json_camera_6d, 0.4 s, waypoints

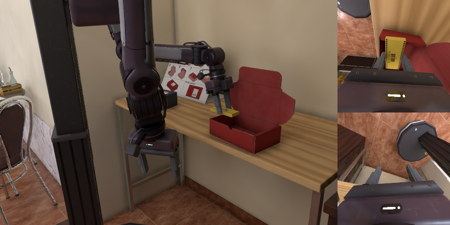R -22 147 736, 14 82 55, -95 -5 32, 72. L 218 -14 1131, 21 97 13, 77 -25 58, 44. Base. Camera 481, -6 -94 -33
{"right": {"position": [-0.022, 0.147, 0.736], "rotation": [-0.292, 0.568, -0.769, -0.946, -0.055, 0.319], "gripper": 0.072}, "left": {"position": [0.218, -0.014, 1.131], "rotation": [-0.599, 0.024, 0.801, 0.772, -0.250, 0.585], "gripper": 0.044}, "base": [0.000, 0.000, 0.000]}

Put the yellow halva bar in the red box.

{"right": {"position": [-0.023, 0.147, 0.736], "rotation": [-0.300, 0.566, -0.768, -0.943, -0.057, 0.327], "gripper": 0.072}, "left": {"position": [0.271, 0.024, 1.084], "rotation": [-0.590, 0.026, 0.807, 0.778, -0.247, 0.577], "gripper": 0.035}, "base": [0.000, 0.000, 0.000]}
